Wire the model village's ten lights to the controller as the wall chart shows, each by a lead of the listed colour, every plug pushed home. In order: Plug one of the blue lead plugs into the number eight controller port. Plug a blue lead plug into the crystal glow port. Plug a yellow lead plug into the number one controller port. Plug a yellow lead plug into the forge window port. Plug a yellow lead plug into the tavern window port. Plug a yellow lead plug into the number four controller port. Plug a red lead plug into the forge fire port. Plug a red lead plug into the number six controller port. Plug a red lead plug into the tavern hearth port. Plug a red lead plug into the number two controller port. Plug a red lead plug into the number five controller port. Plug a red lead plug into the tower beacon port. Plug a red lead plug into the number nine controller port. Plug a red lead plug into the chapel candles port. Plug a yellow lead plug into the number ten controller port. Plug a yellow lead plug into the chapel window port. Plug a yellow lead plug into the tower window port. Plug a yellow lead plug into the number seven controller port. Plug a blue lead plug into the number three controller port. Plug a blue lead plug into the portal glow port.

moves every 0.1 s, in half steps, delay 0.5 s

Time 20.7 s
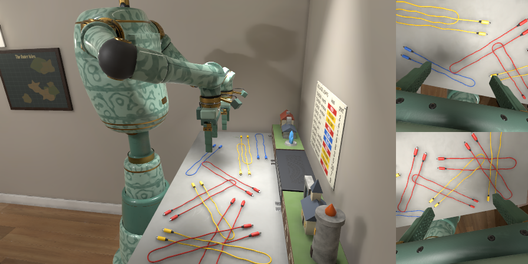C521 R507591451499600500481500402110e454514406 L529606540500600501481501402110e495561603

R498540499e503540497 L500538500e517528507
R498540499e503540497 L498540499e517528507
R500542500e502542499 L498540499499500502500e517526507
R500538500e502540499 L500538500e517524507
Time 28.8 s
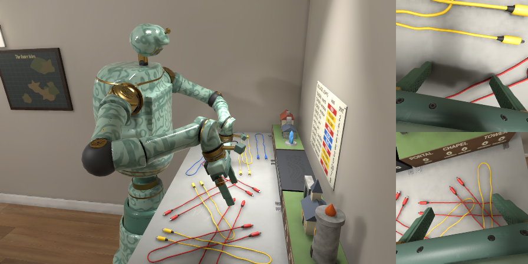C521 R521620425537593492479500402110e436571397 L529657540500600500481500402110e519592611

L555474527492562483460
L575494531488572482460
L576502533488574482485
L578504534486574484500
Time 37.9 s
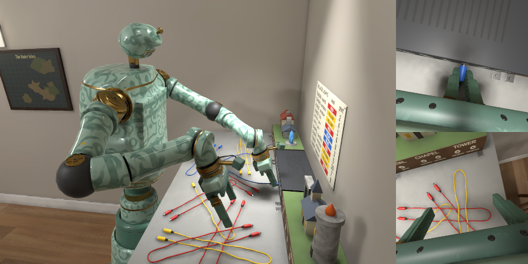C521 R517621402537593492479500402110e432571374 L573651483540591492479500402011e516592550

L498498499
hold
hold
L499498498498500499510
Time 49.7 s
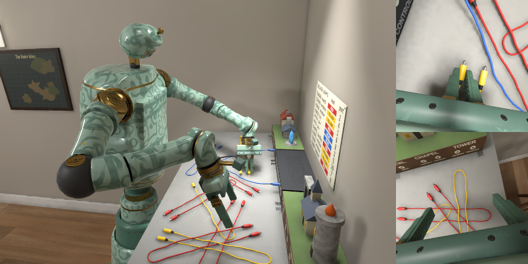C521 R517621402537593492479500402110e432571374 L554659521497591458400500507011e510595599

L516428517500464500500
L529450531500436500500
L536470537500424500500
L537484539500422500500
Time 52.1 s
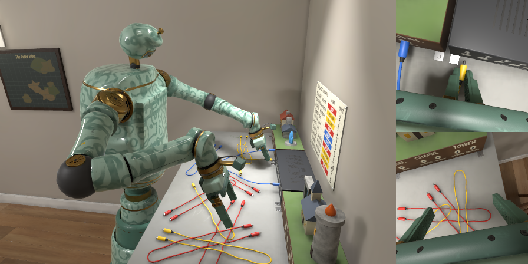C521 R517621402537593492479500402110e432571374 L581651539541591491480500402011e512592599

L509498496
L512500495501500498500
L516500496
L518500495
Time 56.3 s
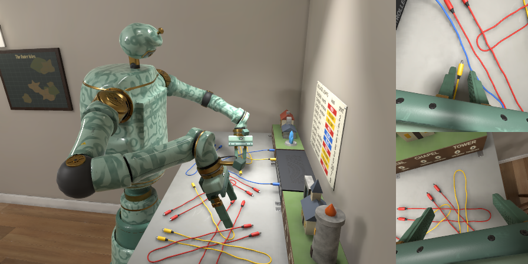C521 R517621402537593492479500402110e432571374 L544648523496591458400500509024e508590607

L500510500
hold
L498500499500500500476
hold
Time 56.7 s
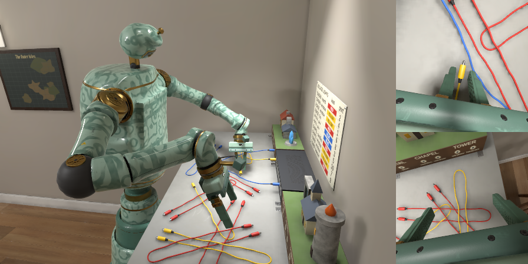C521 R517621402537593492479500402110e432571374 L544656522496591458400499509024e507594605

hold
hold
hold
hold
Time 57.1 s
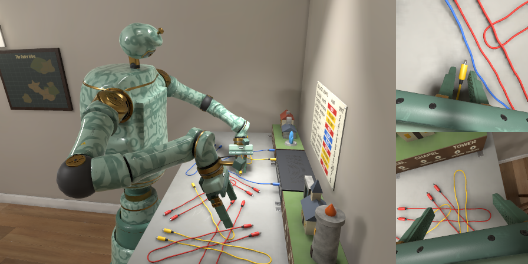C521 R517621402537593492479500402110e432571374 L544659522496591458400500509024e507595604

L499466502
L504432509501494498500
L522430541500478500500
L541446578500458500500
L554470600500448500500
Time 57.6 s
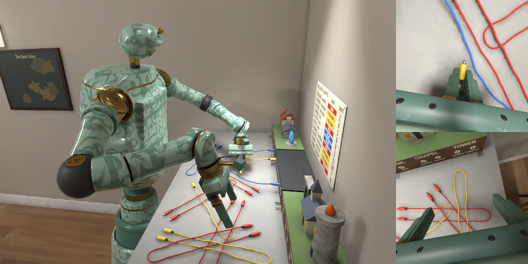C521 R517621402537593492479500402110e432571374 L544659522496591458400499509011e507595604

L558488607500442500500
L559496609500440500500
L559496611500440500500
L558496613500442500500
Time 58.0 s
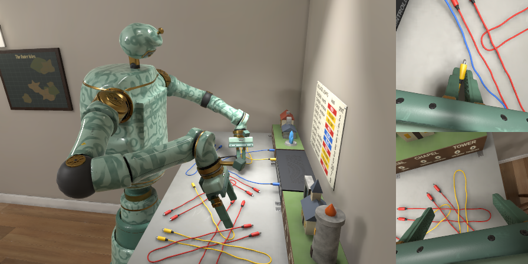C521 R517621402537593492479500402110e432571374 L546648526500591458400500501011e507590609

L558496613500442500500
L559496611502440499500
L559496611502440499500
L559496611502440499500
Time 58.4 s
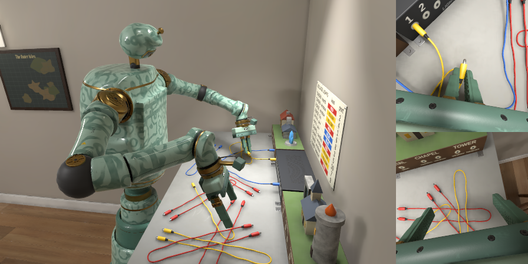C521 R517621402537593492479500402110e432571374 L558644548517591461408500460011e500583622

L560498608500442500500
L563512590500450500500e519500484
L561526564502462499500
L552534531502478499500
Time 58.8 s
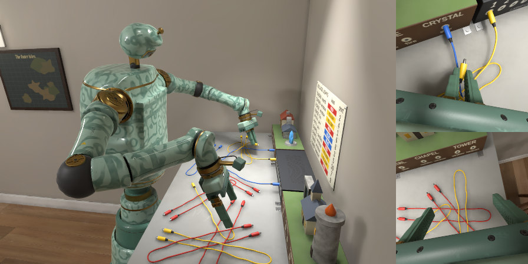C521 R517621402537593492479500402110e432571374 L571643572532591472434499425011e495579628

L536538506
L520524495
L505508495
hold
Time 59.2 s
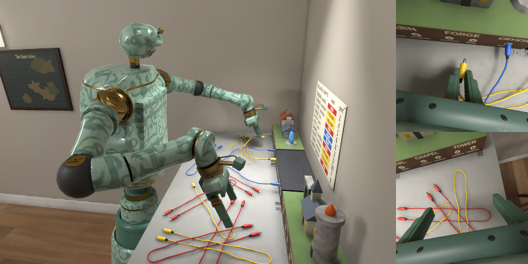C521 R517621402537593492479500402110e432571374 L584644595540591487470499404011e496578628

hold
hold
hold
L501498498
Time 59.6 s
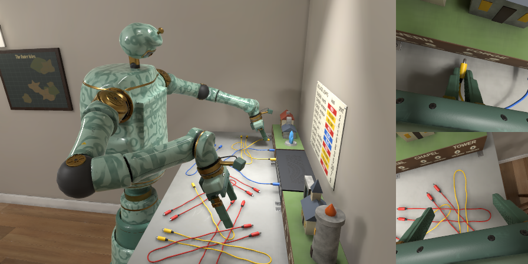C521 R518621402537593492479500402110e432571374 L592651599541591491480499402011e501582621

hold
hold
hold
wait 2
L501498498
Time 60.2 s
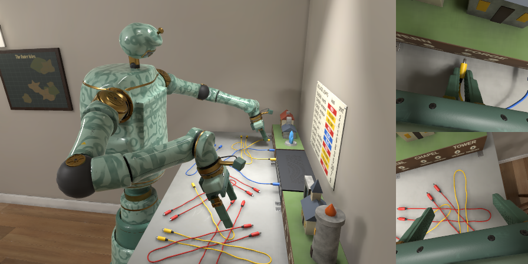C521 R517621402537593492479500402110e432571374 L592651598541591491480500402011e501583621

L503496497
L504496499
L504498499
L507500498
L509500498
L509498498
L509498498
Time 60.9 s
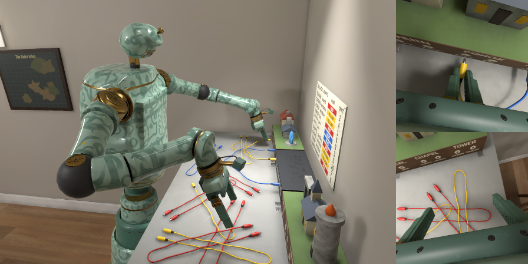C521 R517621402537593492479500402110e432571374 L593651598541591491480500402011e502583620

L513498497
L516498496
L520498495
L522498496
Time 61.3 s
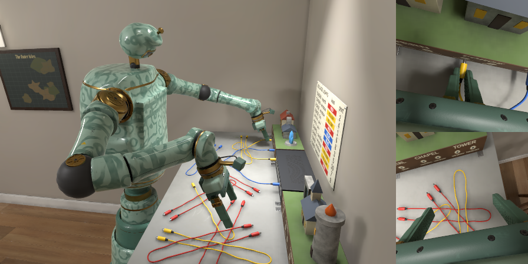C521 R517621402537593492479500402110e432571374 L594651598541591491480500402011e503583619

L522498496
L513498497
L507498498
L498498499
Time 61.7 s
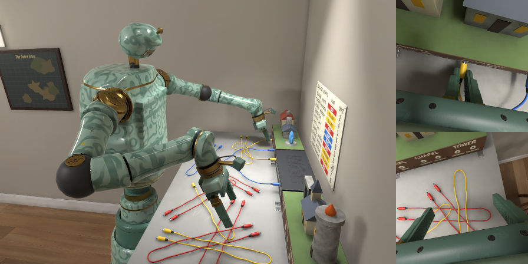C521 R517621402537593492479500402110e432571374 L595651597540591492480500402011e505583617

L496498499
L496498499
hold
hold
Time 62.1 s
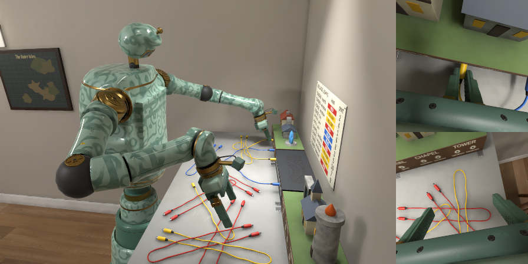C521 R517621402537593492479500402110e432571374 L597651597540591492480500402011e506584615

L496498499500500500510
hold
hold
hold
L495484503
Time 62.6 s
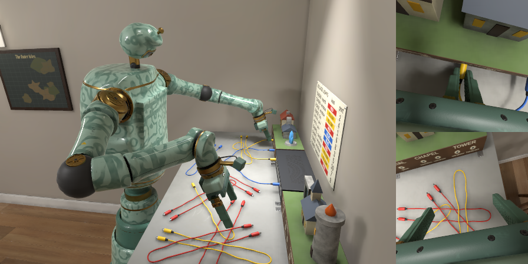C521 R518621402537593492479500402110e432571374 L597651597541591492480500402011e505583617

L486458506500496500500
L472448519500478500503
L461466537500452500500
L456488548500436500500
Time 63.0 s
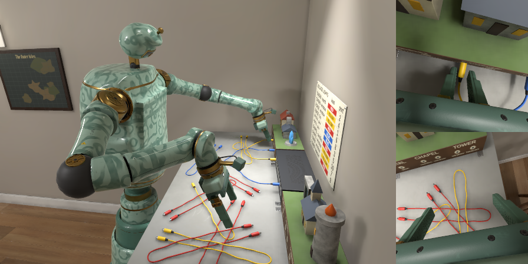C521 R517621402537593492479500402110e432571374 L596651597541591492480500402021e505583617

L457504552500430500500
L459510553500426500500
L459512553500426500500
L459512551499428502500
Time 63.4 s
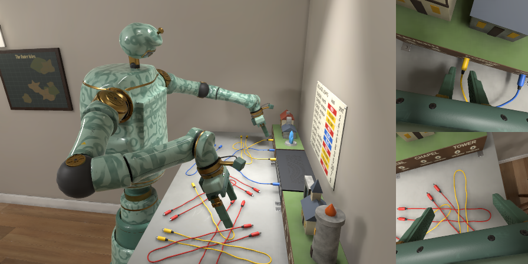C521 R517621402537593492479500402110e432571374 L592643600542591497492500400024e502580622

L460510553499428502500
L461510552500430500500e502496501
L462510550500432500500e504496499
L466508542502440501500
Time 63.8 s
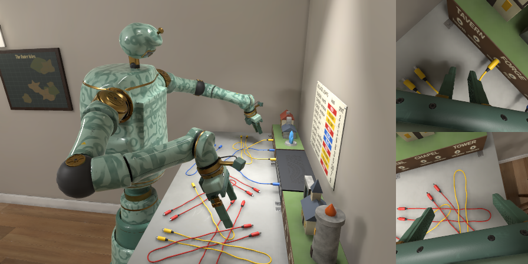C521 R517621402537593492479500402110e432571374 L583644611538590518544500410024e496578627

L473508532502454501500
L485504519500472500500
L494500509500488500500
L498500501
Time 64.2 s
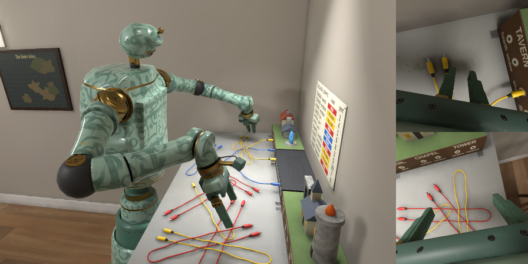C521 R517621402537593492479500402110e432571374 L574646622524591535583500444024e496578628

hold
hold
L499518502500498500500
L499538504
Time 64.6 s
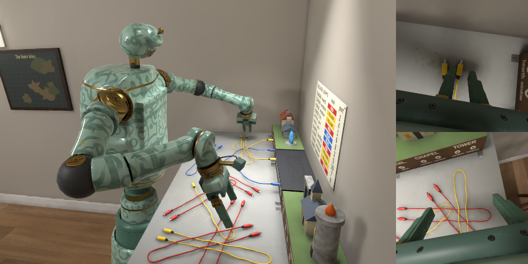C521 R517621402537593492479500402110e432571374 L570648628513591540596500471024e496578628

L499542504
L498534501
L498526499500500500500
L500520500
L500510500
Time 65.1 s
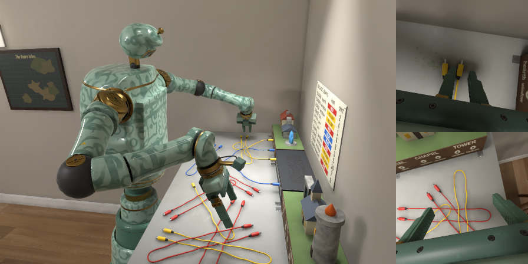C521 R517621402537593492479500402110e432571374 L569649629512591541596500472024e497578627

hold
hold
L500500500500500500476
hold
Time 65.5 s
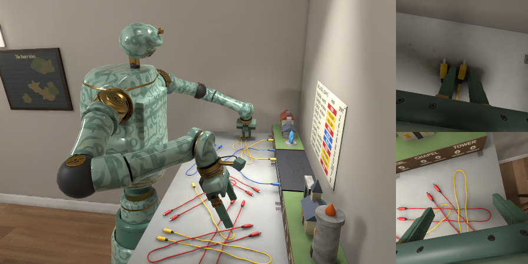C521 R517621402537593492479500402110e432571374 L569657629512591541596500472024e497582625

hold
hold
hold
hold
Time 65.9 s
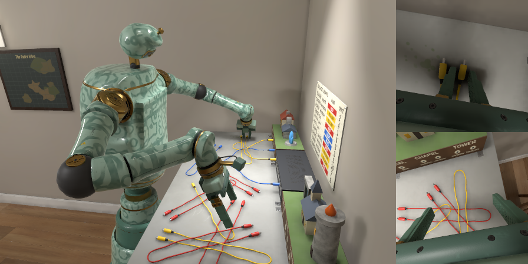C521 R517621402537593492479500402110e432571374 L569659629512591541596500472024e498583624

L498470499
L501442498500506500500
L512434493500530500500
L525446486500554500500
L530466481500566500500
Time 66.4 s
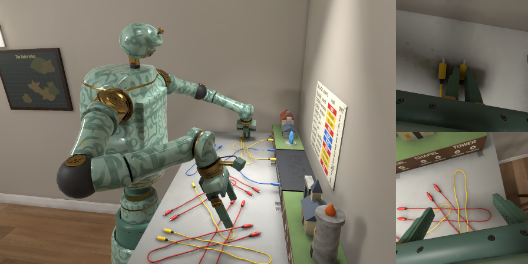C521 R517621402537593492479500402110e432571374 L570659629512590541596500472011e498583624

L531480479498570499500
L531488479498572499500
L531492477500572500500
L531494479500572500500
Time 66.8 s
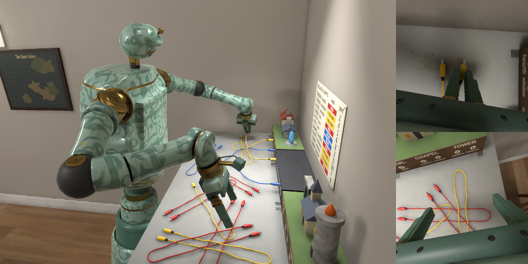C521 R517621402537593492479500402110e432571374 L571648628518590539591500458011e496579628

L531496479500572500500e502492501
L532498480500572500500
L535502478500568500500
L539514480500558500500
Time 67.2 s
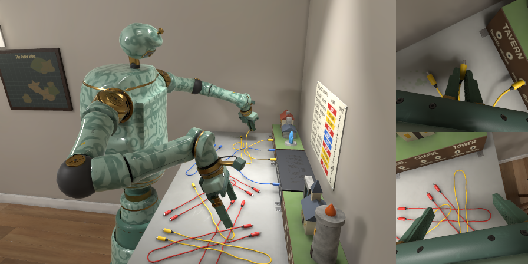C521 R517621402537593492479500402110e432571374 L578644623535591524557500418011e492576631

L543524481501546498500
L539532486501526498500
L531532494
L517520498
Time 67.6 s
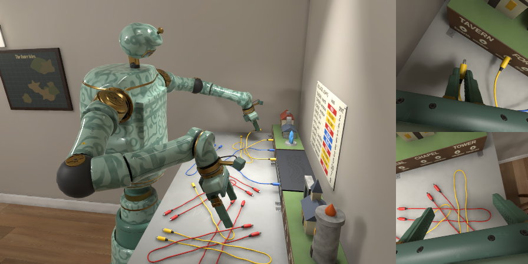C521 R517621402537593492479500402110e432571374 L585643619542591503508500400011e493575631

L504506499
hold
L498500501500502500500
hold
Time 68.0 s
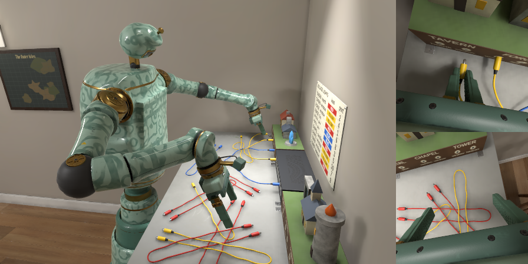C521 R518621402537593492479500402110e432571374 L594649615541591491480500402011e500580623

hold
L507498498
L514498495
L514498495
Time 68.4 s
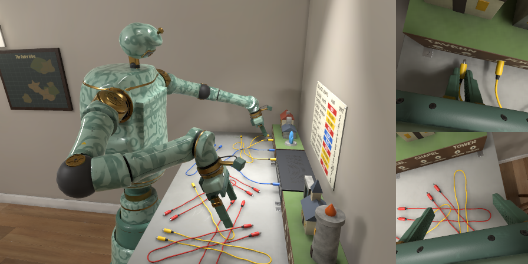C521 R517621402537593492479500402110e432571374 L595651615542591492480500402011e502582620

L511498497
L511498499
L509498496
L513498497
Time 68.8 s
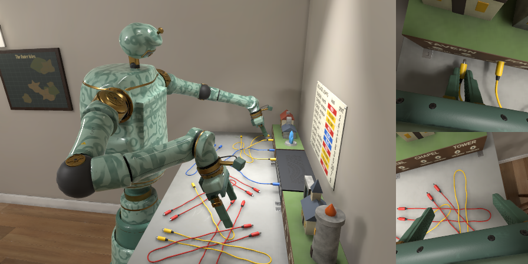C521 R517621402537593492479500402110e432571374 L596651615541591491479500402011e503582619

L518498497
L522498496
L524498494
L520500495
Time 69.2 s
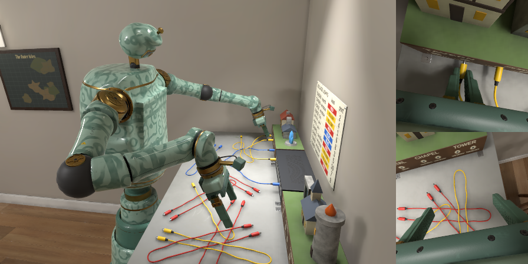C521 R517621402537593492479500402110e432571374 L598651614541591491480500402011e505583616

hold
L509500498
L502500501
L500500500
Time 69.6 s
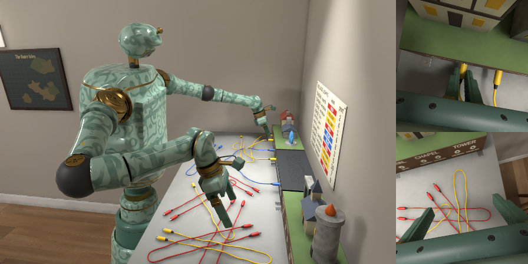C521 R517621402537593492479500402110e432571374 L600651614540591491479500402011e508583613

L498500499
hold
hold
L501498498500500500510
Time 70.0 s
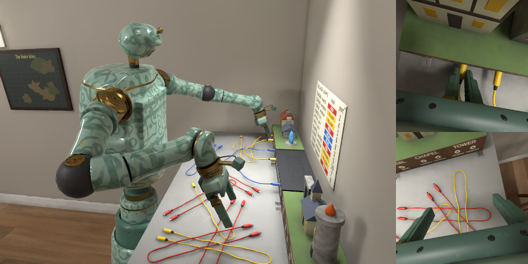C521 R517621402537593492479500402110e432571374 L600651614540591492479500402011e509583612

hold
hold
hold
L498494501
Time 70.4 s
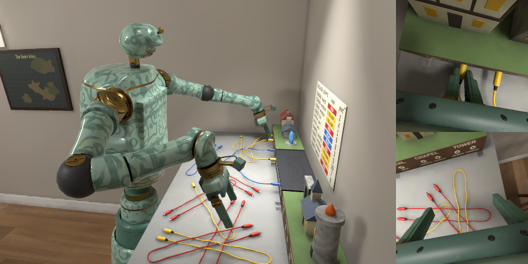C521 R517621402537593492479500402110e432571374 L600651614541591491480500402011e507583614

L486470505500494500500
L471446509500484500500
L452456518500462500500
L440480523498438499500
L435500524498424499500
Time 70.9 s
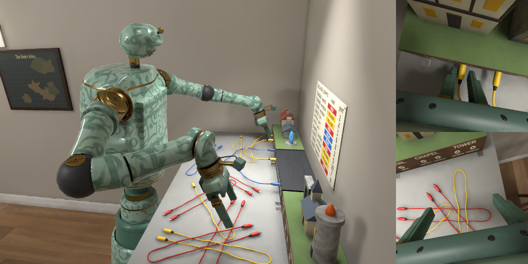C521 R517621402537593492479500402110e432571374 L600651613541591492480500402021e507583614

L437508524499422502500
L439512527499422502500
L436512528500422500500e491488512
L436512528500422500500e496492507
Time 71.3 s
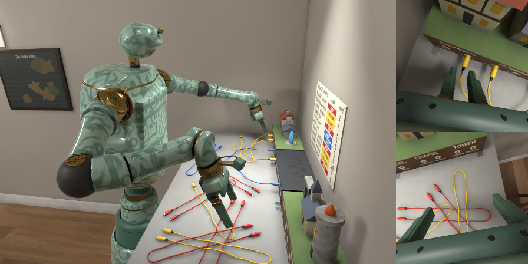C521 R517621402537593492479500402110e432571374 L593642616543591501500500400021e501578624

L439510527499422502500
L439512525499422502500
L444510524502428501500
L453508520502442501500
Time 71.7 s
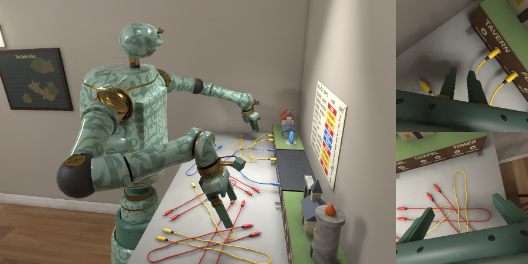C521 R517621402537593492479500402110e432571374 L580644622535591523555500417021e494576630

L465506513501458502500
L481504507499478502500
L493502502500492500500
hold
